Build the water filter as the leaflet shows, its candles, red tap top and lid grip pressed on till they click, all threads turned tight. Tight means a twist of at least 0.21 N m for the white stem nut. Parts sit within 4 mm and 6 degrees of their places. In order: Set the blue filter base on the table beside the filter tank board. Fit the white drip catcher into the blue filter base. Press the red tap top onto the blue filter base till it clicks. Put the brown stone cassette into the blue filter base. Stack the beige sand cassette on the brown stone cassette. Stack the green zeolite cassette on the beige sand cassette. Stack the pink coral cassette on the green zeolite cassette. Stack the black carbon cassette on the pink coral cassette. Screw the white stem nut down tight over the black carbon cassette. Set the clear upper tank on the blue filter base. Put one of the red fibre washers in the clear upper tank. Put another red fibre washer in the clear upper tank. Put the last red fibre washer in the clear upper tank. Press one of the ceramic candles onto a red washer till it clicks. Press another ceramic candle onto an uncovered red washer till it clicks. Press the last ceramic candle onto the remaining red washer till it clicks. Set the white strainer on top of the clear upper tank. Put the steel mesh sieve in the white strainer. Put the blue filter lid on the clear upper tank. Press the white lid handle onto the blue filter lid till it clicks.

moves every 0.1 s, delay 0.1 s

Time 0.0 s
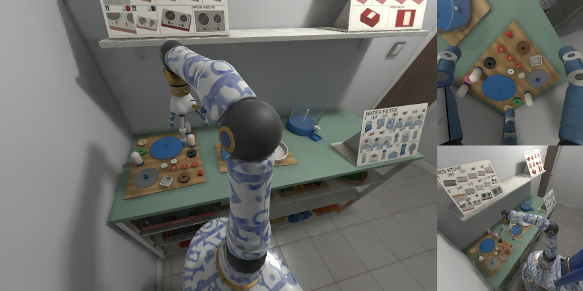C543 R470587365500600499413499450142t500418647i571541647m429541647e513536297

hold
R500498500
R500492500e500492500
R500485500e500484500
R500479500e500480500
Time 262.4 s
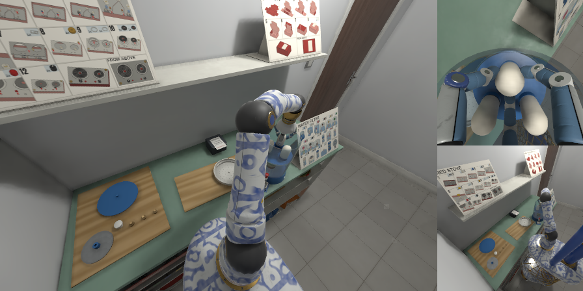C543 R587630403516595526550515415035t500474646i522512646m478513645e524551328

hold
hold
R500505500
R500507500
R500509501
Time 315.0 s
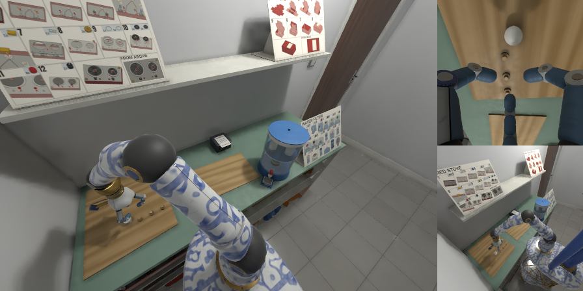C543 R402665319501600500501500600042t500471633i525514632m475514632e467554299

R474509490
R487504496
R496501500
R500500501
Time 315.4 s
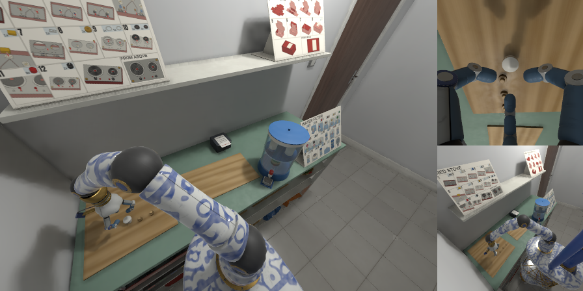C543 R392669316500600500500500600042t500471633i525514632m475514632e459562298

hold
R500502500
R500512501
R500522501
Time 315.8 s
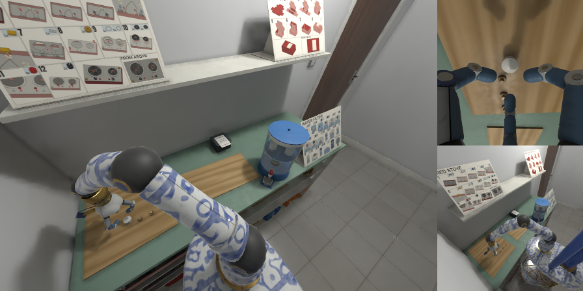C543 R392671316500600500501500600042t500471633i525514632m475514632e458563299

R500528501
R501529501
R501523500
R500516500
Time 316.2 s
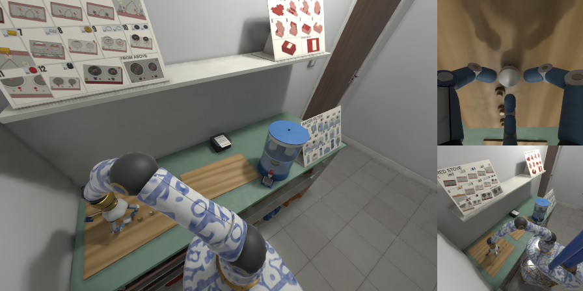C543 R393682316500600500501500600042t500471633i525514632m475514632e455567300

R500507500
R500502500
hold
Rt500504500i498499500m502499500
Rt500510500i493496500m507496500
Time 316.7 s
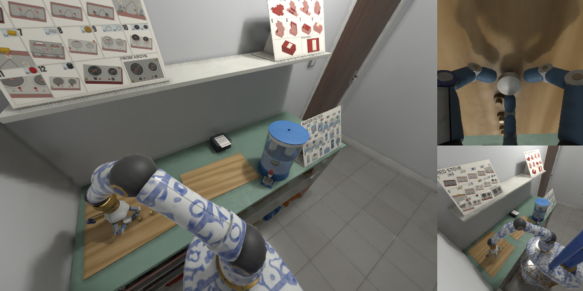C543 R392685316500600500501500600042t500471633i525514632m475514632e453570300

Rt500513500i490494500m510494500
Rt500511500i490494500m510494500
Rt500498499i498499499m502499499
Rt500501496i494497495m506496495
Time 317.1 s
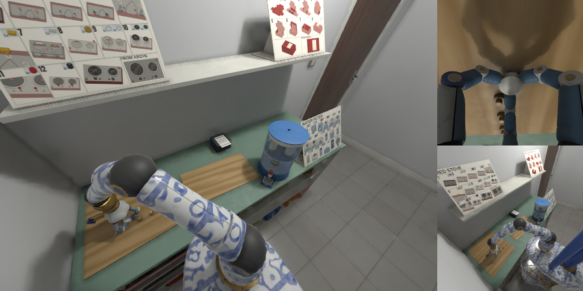C543 R392685316500600500501500600029t500479635i520511635m480512635e453569300

Rt500504494i490494491m511494491
Rt500507495i489494492
hold
Ri490496495
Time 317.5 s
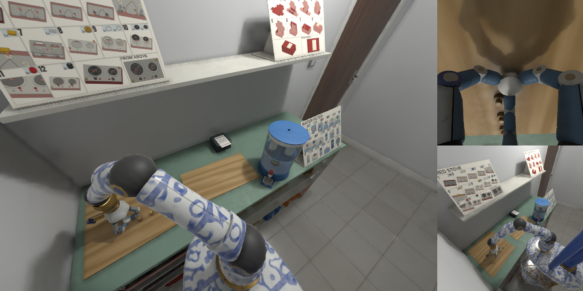C543 R392685316500600500501500600028t500478632i520510632m480510632e453569300

hold
hold
R503486502
R509472504
R524471509
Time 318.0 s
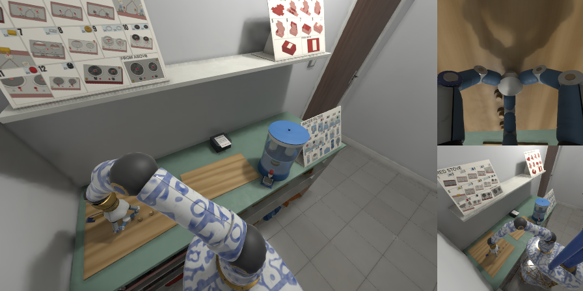C543 R394679317500600500501500600028t500478631i520510632m480511632e456565300

R538476516
R545479519
R547480519
R548480520
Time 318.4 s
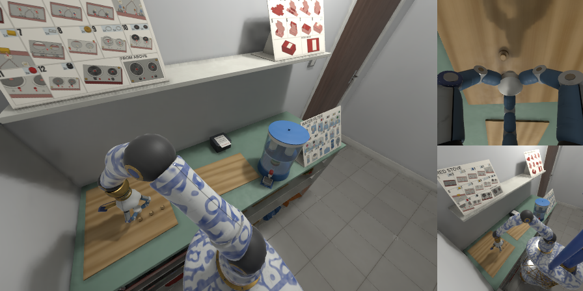C543 R413669324499600501500499600028t500478631i520510632m480511632e471552301

R548481520
R549481520
R548481520
R547481519
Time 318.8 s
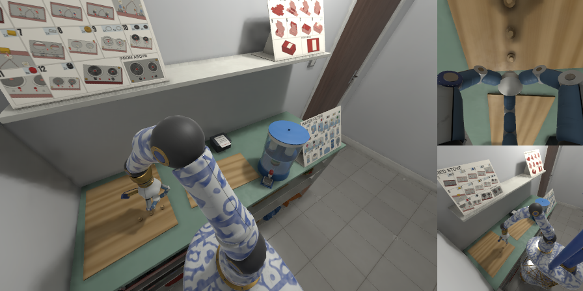C543 R434661333499600501500499600028t500478631i520510632m480511632e486543301

R547481519
R549480520
R548480520
R548481520
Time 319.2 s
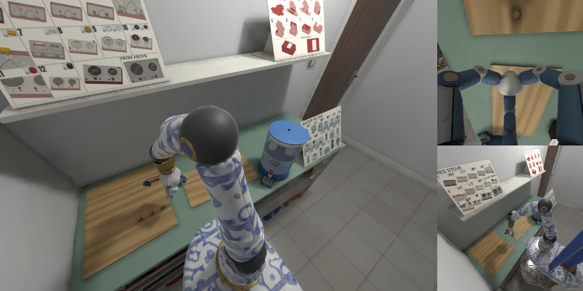C543 R455652342499600500500500600028t500478631i520510632m480511632e500537296

R549481521
R548481521
R548481520
R548480520t500506497i490495494m510494494
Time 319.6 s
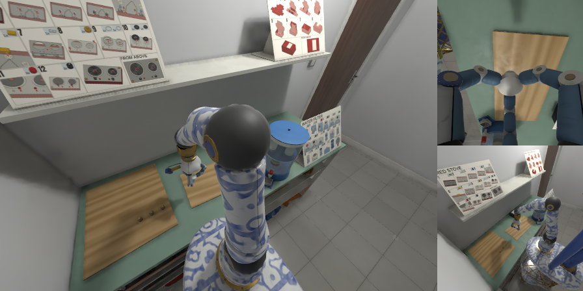C543 R476644351499600500500500600028t500478631i520510632m480511632e509535291

R548480520
R548481520
R547481520
R548480521
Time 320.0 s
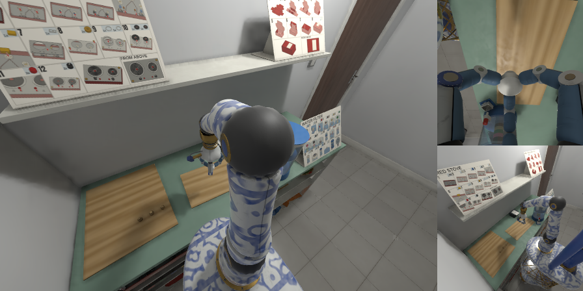C543 R495636358498600500500500600028t500478632i520510632m480510632e514534289

R548480521
R548481520
R548481520
R547481520
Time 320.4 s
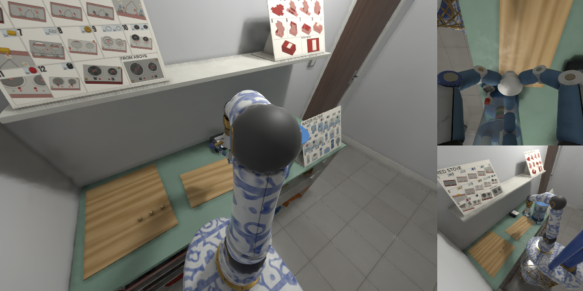C543 R516627367498600500500500600028t500478632i520510632m480510632e516534290

R547481520500500498500
R548481520
R547481520
R547481520
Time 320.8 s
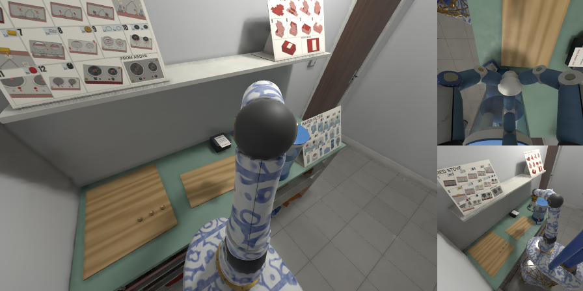C543 R537618376499600500500500600028t500478632i520510632m480510632e519536298

R547481519
R547481519
R548482520
R547483520
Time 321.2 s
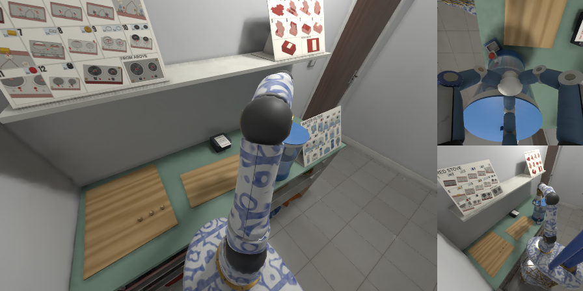C543 R561609386499600500500500600028t500478632i520510632m480510632e525542313

R547483520
R548483521
R546485521
R537488516
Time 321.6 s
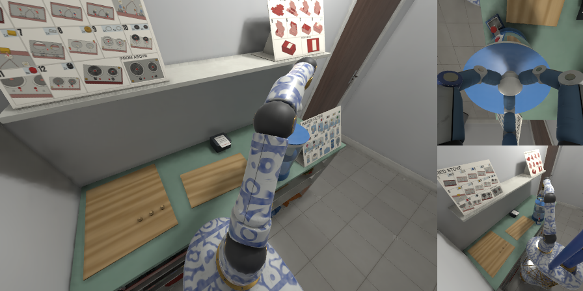C543 R582601394499600500500500600028t500478632i520510632m480510632e538554328

R526492511
R513496506
hold
hold
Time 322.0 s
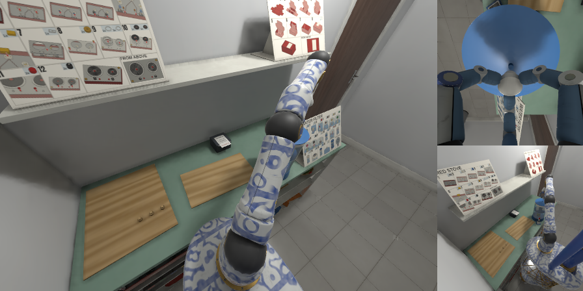C543 R589599397500600500500500600028t500478632i520510632m480510632e546562333

hold
R499509501t500508496i489493493m513493491
R499517501t500513493i482489487m519489486
R499516500t500513492i482489486m519489485
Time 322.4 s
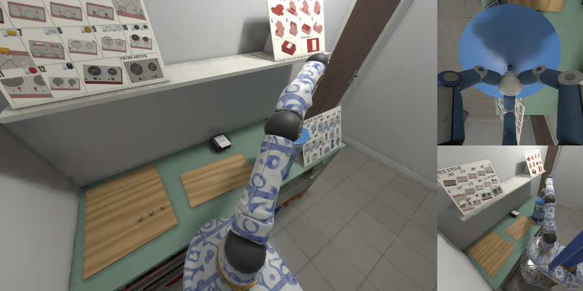C543 R589602398500600500500500600028t500478632i520510632m480510631e545561332

R500513500i481489486
R500511500t500514492
R500509500
R500505500
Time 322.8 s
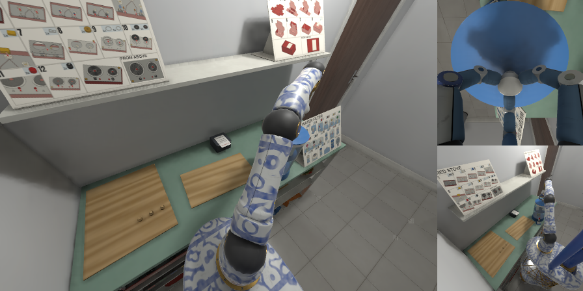C543 R589608398500600500500500600028t500478632i520510631m480510631e543559331

hold
hold
R500502500
R500505500
R500506500
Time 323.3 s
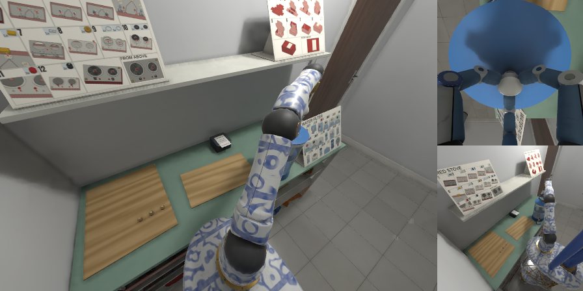C543 R589609398500600500500500600028t500478632i520510631m480510631e543559331

R500506500
R500508500
R500509500
R500509501
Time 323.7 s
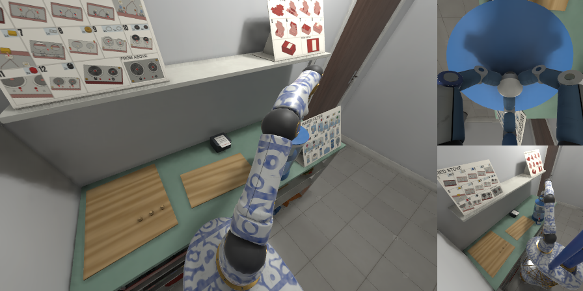C543 R589611398500600501500499600027t500479630i519510630m480510630e542558331

Rt500512494i482490488m519489487
Ri481491488m520490488
hold
R500507501
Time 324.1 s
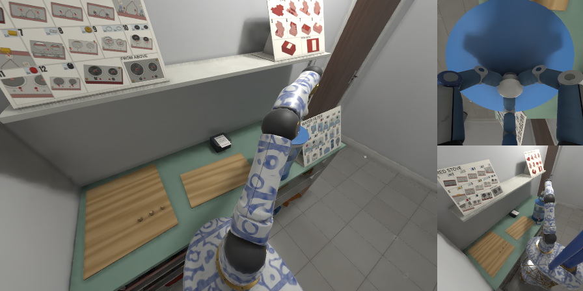C543 R589611398500600501500499600027t500479630i519510630m480510630e542558332

R500503501
R500500500t500509496i485492492m515492492
R500500500t500503498i494497497m506497497
Rt500500499i499500500m501500500
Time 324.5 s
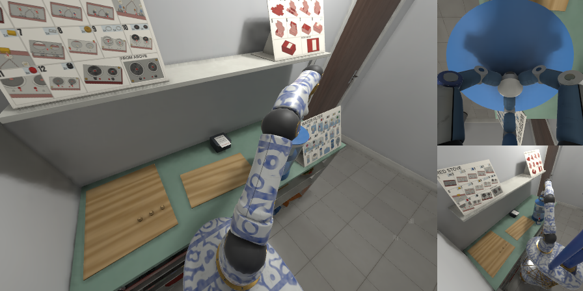C543 R589610398500600501500499600028t500478631i519510631m480510631e542558331

Rt500499499i500500499m500500499
Rt500499499i501501499m499501499
Rt500498499i501501499m499501499
Rt500497500i502501500m498501500
Ri502501500
